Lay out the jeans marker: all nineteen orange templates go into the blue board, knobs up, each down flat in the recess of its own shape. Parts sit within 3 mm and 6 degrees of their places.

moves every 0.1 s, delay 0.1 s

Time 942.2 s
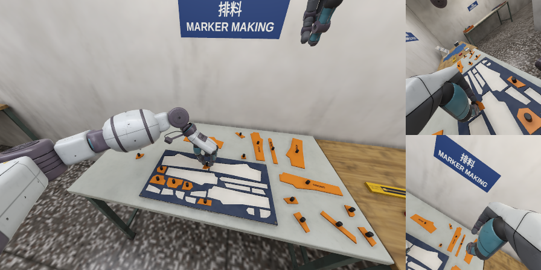C539 R563508357500600500520500598013t521534653i523582655m508554593e633528287 L500629357508600499406508534001t521458653i524429655m509444581e376582317

L476500477499532501500e504498504
L477500477499532501500e505499505
L477501477499532501500e505499504
L476500478499531501500e506498504
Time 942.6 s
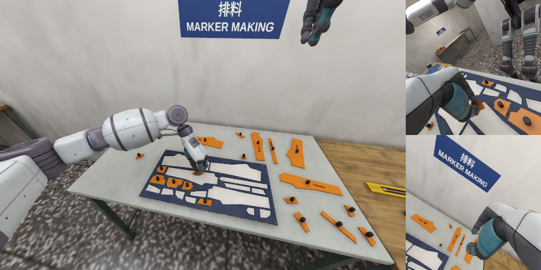C539 R563508357500600500520500598013t521534653i523582655m508554593e633528287 L490629347507600496431508572001t521458653i524429655m509444581e376581318

L476500477499531501500e505498504
L476500476499532501500e505498505
L477501477499531502500e504498504
L478502480499529502500e504499503
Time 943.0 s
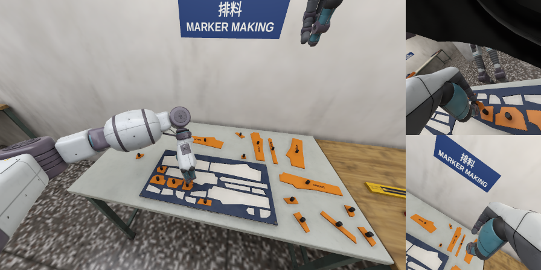C539 R563508357500600500520500598013t521534653i523582655m508554593e633528287 L479629337505600493471508595001t521458653i524429655m509444581e376580319

L483507484499522501500e503501501
L489513488499515501500
L494520494500509501500
L498523497
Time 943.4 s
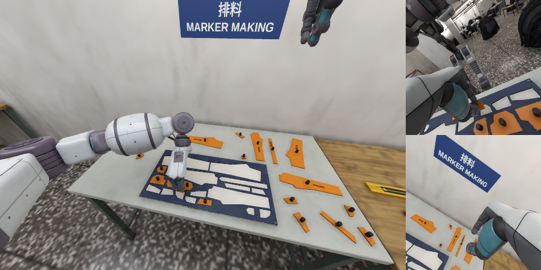C539 R563508357500600500520500598013t521534653i523582655m508554593e633528287 L472632330502600492503508600001t521458653i524429655m509444581e377581319

L499518500
L500510500
L500504500
hold
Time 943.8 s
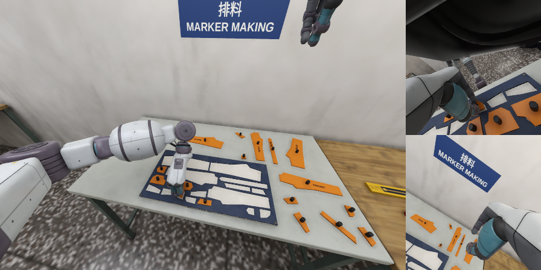C539 R563508357500600500520500598013t521534653i523582655m508554593e633528287 L471640330501600492506508599001t521458653i524429655m509444581e378584318

L500500500
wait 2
L500501499502500501500
L500502499504501501500
L500503499504501500500
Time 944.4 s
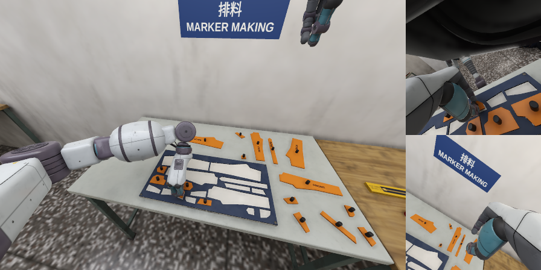C539 R563508357500600500520500598013t521534653i523582655m508554593e633528287 L471640330500600493506507600001t521458653i524429655m509444581e378584318

L500504500
L500505500
L500505500
hold
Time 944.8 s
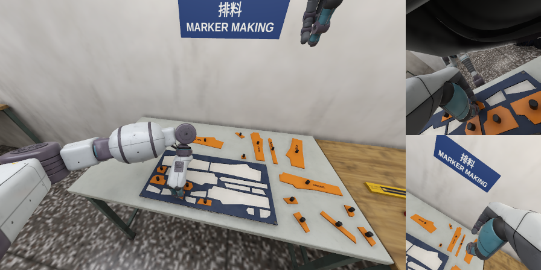C539 R563508357500600500520500598013t521534653i523582655m508554593e633528287 L471642330500600496507504600001t521458653i524429655m509444581e377584318

hold
L500500500t501495499i500504499
Lt500498500i500501500
L500500500t500501500i500499500
hold
Lt500501500i500499500
L500500500t500501500
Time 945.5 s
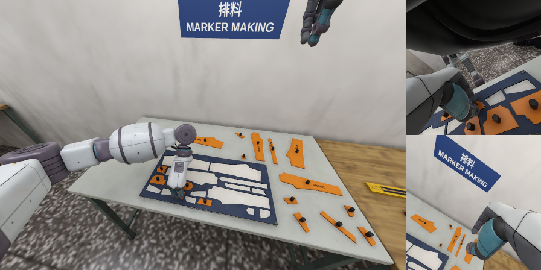C539 R563508357500600500520500598013t521534653i523582655m508554593e633528287 L471642330500600496507504600003t521460653i524427655m509444581e377585318

Lt500503500i499497500
L500499500t500507500i499491500m500500502
L499495500
L498489502500499500500t500503500m500503506
L491479508500495500500m500501505
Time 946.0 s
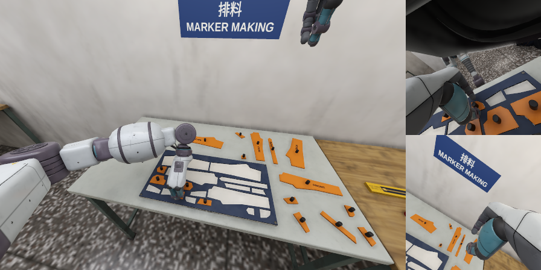C539 R563508357500600500520500598013t521534653i523582655m508554593e633528287 L471641329500600496507504600014t521466653i523420655m509445582e377584318

L482472516499489500500e482481495
L471477526499483500500m500500503e474480488
L462488534499478500500m500500503e470484481
L457497539499475500500e469487478
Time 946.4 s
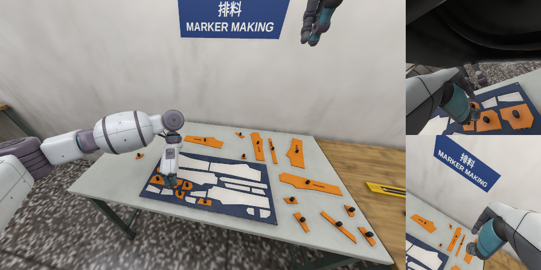C539 R563508357500600500520500598013t521534653i523582655m508554593e633528287 L462631338501600496488504599013t521466653i523418655m509446588e370578315

L455500539499474500500m500500503e472489478
L456500540500474500500e475490479
L456499540500474500500m500500503e478489480
L456501539500474500500e481491482
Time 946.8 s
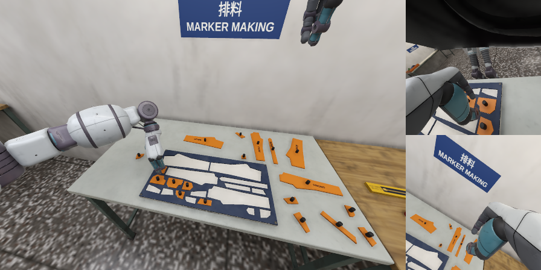C539 R563508357500600500520500598013t521534653i523582655m508554593e633528287 L446631352503600495455506589013t521466653i523418655m509446591e359573306

L456500539500474500500e483492483
L456501539500474500500e486493486
L456501540501474500500e488493488
L456501539501474500500
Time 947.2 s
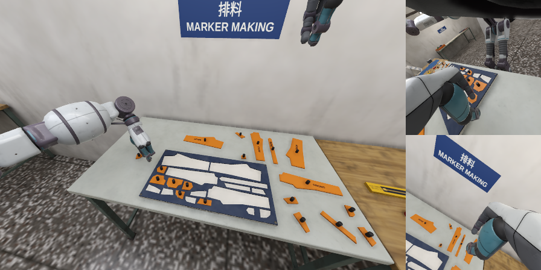C539 R563508357500600500520500598013t521534653i523582655m508554593e633528287 L424631371505600495422507562013t521466653i523418655m509446593e352569299

L458500537501475500500
L465503531501479500500
L474507523501484500500
L486513513501491500500
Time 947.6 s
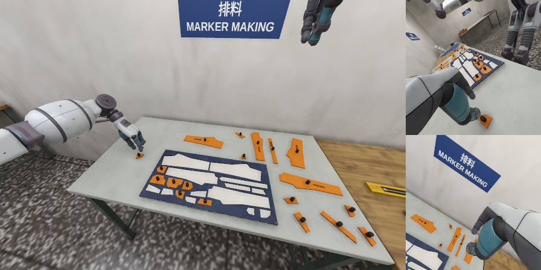C539 R563508357500600500520500598013t521534653i523582655m508554593e633528287 L408631386507600497406508532013t521466653i523418655m509446593e349568296

L495517505
L500516501
L501510500500500500500e501500501
L501504500
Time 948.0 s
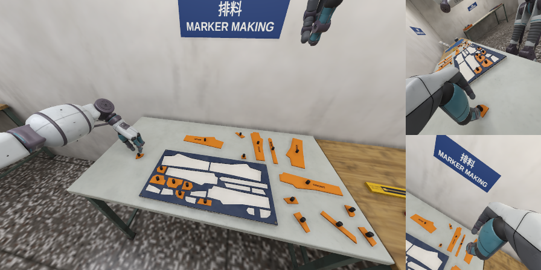C539 R563508357500600500520500598013t521534653i523582655m508554593e633528287 L405637388508600498404508527013t521466653i523418655m509446593e349570296

hold
hold
L501505499
L500509499t500498500i500503500
L500512500t500495500i500506500
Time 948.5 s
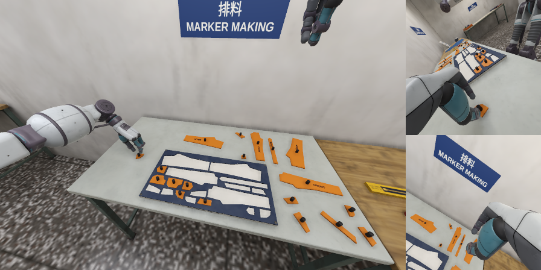C539 R563508357500600500520500598013t521534653i523582655m508554593e633528287 L405638388508600498404508527013t521466653i523418655m509446593e349570296

L500513500
L501511500t500496500i501506500
L500508500t500496500i501506500
L500504500t500496500i501506500
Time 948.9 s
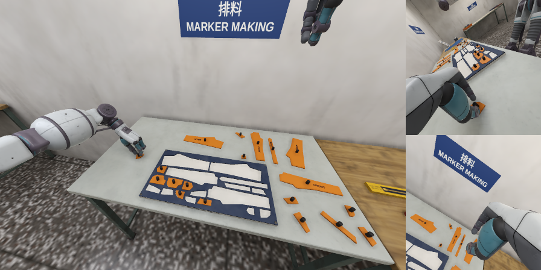C539 R563508357500600500520500598013t521534653i523582655m508554593e633528287 L405644388508600497404508527005t521461653i524424655m509446593e350572297

Lt500496500i501506500
Lt500499500i500503499
Lt501495499i501506498m500499498
Lt501494498m500501496
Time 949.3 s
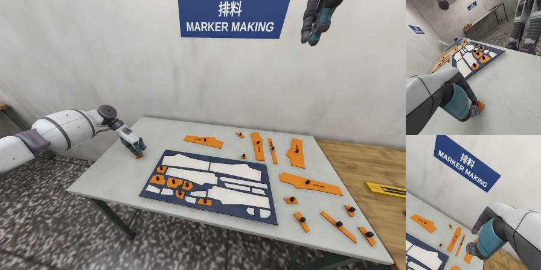C539 R563508357500600500520500598013t521534653i523582655m508554593e633528287 L405644388508600498404508527002t521459654i524429656m509446593e350572297

Lt501492498i501508498m500501496
L500499500m500500496
L500495500m500500496
L502489499m500500496
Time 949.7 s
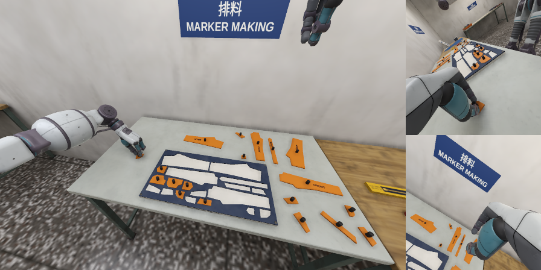C539 R563508357500600500520500598013t521534653i523582655m508554593e633528287 L405644388508600498404508527000t521459653i524429656m509446588e350572297

L509477496
L518467491500501500500i501507498m500500497
L531468484500502500500e494487497
L541476479500503500500m500499497
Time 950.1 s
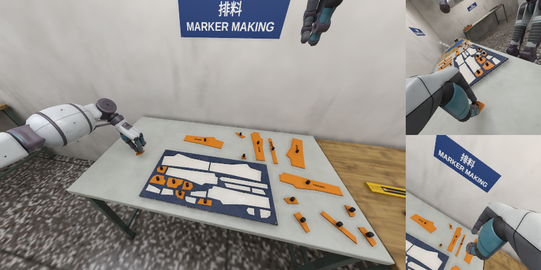C539 R563508357500600500520500598013t521534653i523582655m508554593e633528287 L411634385508600498404508528000t521459653i524429656m509447583e349570295

L547487476500504500500
L549496475499504500500
L550500475499503499500e504503504
L550500475500503499500e506503507
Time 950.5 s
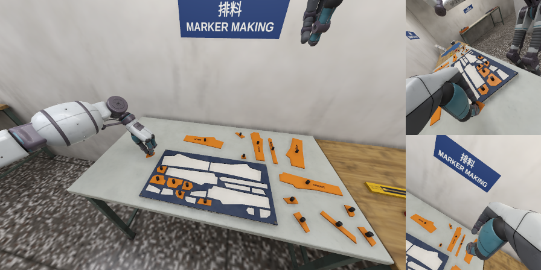C539 R563508357500600500520500598013t521534653i523582655m508554593e633528287 L431629375506600497406507533001t521459653i524429656m509446581e348568295

L550500475500503499500e507506507
L550501474500504499500e510508510
L550500475500504499500e512507512
L550500475499503499500e513508513
